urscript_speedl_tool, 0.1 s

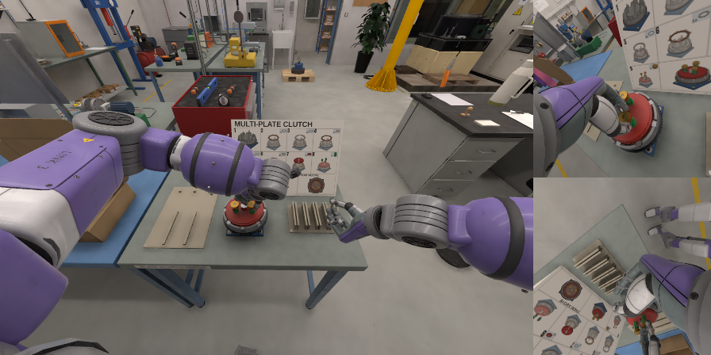R 186 417 292, -38 33 87, -3 93 -36, 14, tips 14 23 124, 24 50 125, 7 52 125, -10 43 56. L -49 455 343, 0 100 0, 70 0 -72, 21, tips 15 -27 125, 24 -64 126, 7 -62 126, -10 -41 66. Base. Head 14 45. Camera 1437, 0 70 71, 100 0 0

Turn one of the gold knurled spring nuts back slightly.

speedl(in_tool([0.000, 0.000, 0.000, 0.00, 0.00, 0.00]), a=5) # right
rq_move(219) # right
set_thumb([0.000, 0.000, 0.000]) # right
set_index([0.000, 0.000, 0.000]) # right
set_middle([0.000, 0.000, 0.000]) # right
set_ring([0.000, 0.000, 0.000]) # right
speedl(in_tool([0.000, 0.000, 0.000, 0.00, 0.00, 0.00]), a=5) # left
rq_move(248) # left
set_thumb([0.011, -0.105, -0.052]) # left
set_index([-0.010, 0.060, -0.023]) # left
set_middle([0.000, 0.053, -0.030]) # left
set_ring([0.000, 0.000, -0.010]) # left
set_base([0.000, 0.000, 0.00])
set_head([0.00, 0.00])
